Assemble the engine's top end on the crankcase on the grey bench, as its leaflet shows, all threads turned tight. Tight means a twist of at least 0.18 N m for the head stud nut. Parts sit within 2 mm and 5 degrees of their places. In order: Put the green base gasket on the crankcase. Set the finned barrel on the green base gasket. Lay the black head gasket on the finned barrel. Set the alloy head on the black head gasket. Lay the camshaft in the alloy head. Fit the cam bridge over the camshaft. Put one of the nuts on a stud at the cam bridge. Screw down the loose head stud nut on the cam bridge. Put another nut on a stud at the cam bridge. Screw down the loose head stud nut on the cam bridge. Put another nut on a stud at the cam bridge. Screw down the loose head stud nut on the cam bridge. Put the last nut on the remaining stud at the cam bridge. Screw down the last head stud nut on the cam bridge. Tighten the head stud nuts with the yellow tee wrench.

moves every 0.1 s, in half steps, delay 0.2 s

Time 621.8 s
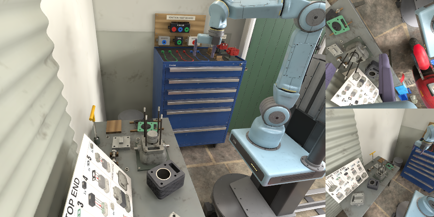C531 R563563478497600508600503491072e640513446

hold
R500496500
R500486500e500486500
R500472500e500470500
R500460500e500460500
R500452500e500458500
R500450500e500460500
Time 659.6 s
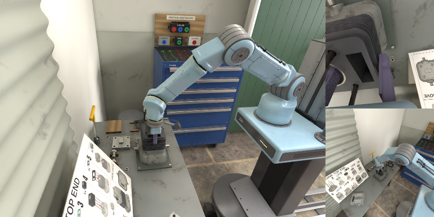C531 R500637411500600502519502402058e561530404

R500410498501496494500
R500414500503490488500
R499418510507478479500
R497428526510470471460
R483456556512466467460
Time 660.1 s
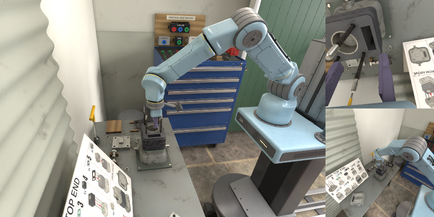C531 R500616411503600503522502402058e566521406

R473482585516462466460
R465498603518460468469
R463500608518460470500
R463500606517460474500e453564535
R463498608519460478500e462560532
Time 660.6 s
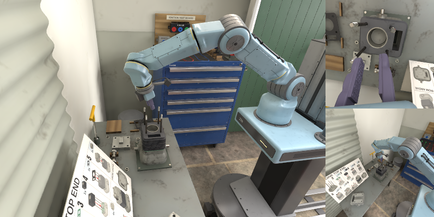C531 R494605431530592524556504417014e554532417

R461498606518460482500e466554534
R459498608518460484500
R459498606516460488500
R457500604513460490500
R457506602511458493500
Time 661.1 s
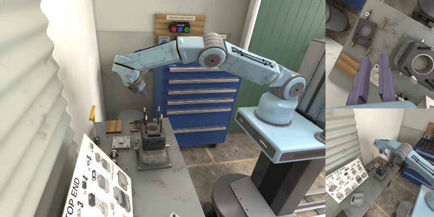C531 R483604461532580551583502445014e545546427

R458518594508456497500
R470548563502456500500
R480582530498456500500
R489604509494456501500
R494610499490458501500
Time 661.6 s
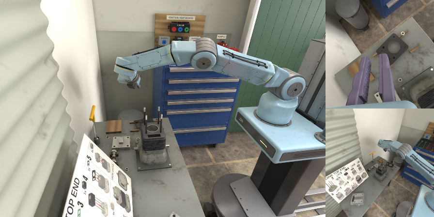C531 R474611483512574566598500481014e543550435

R497610494488460501500
R497612492486460500500
R497606492486462500500
R499598496486464500500
R499574496492476499500
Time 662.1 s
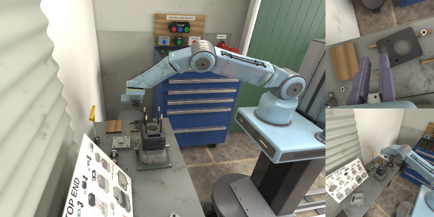C531 R472641484488580559598499521014e542554438

R500552496496488500500
R498528498
hold
hold
hold
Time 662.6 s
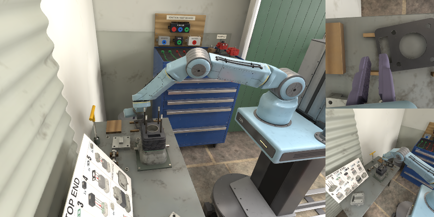C531 R471656483480583553593500536014e540560440

hold
hold
R500500498
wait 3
R497524508
R494548515498502500500
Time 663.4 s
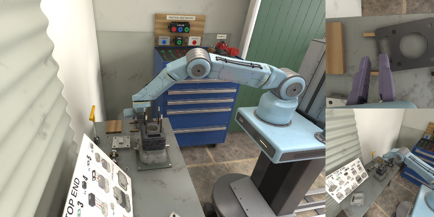C531 R471656483480583553594500535014e540560440

R496556516
R497548510
R500536504
R500524502500500502486
R496510500
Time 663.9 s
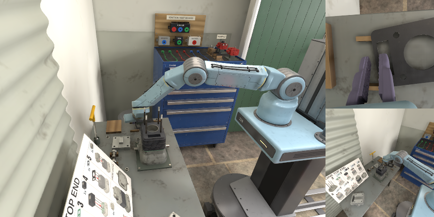C531 R470668486481583552594500535014e539572444

R494502497
hold
R500500500
hold
hold
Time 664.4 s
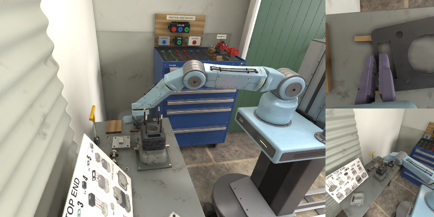C531 R469670486480583552594501535006e538574444

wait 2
R500476500500498500500
R498448500500494500500
R498420498500484500500
R498408498500476498500
R498398498500472498500
R496394500500470500500
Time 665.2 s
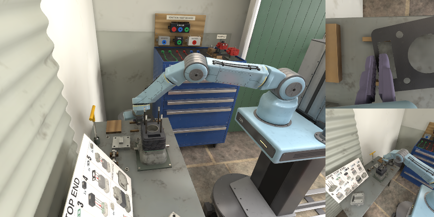C531 R469657485476583550590501543006e541558444

R496396498500470500500
R496396500500470500500
R496394500498468500500
R498394498498470500500
R498396498500470500500
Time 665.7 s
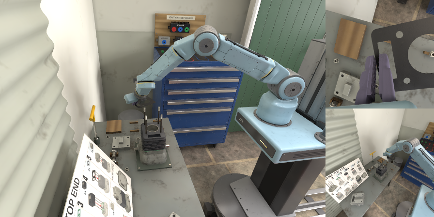C531 R469631485464583543577500564006e548537448

R499398492500468500500
R510424471500470500500
R523456442500470500500
R532478415500468500500
R539494408498470500500
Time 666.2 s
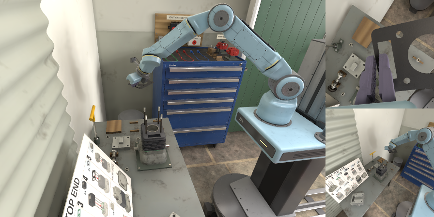C531 R470604480452583529552500585006e562515458

R542502404498470500500
R543500398500470500500
R542500400500470498500
R542502402500470498500
R542500404500470500500
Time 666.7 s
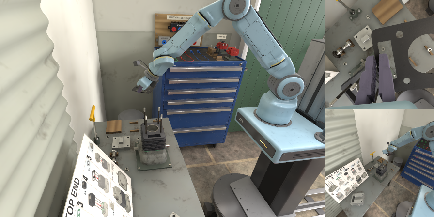C531 R481602454446583513525500597006e570506448

R542498400498470500500
R545500399498468500500
R542504402500470500500
R539512414500474500500
R531522431500478500500
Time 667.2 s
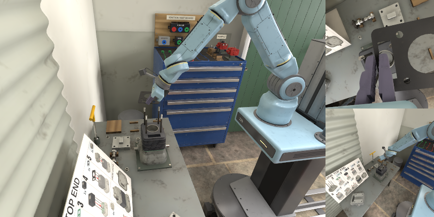C531 R493602427445583497495501600006e576501437

R519530458500486500500
R508532483
R500520496
R500508500
hold
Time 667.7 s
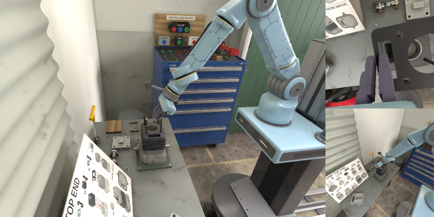C531 R499609414446583489482501598006e576503424

hold
R500506500500498500500
R500514502502498500500e493508493
R500516502
R500512500
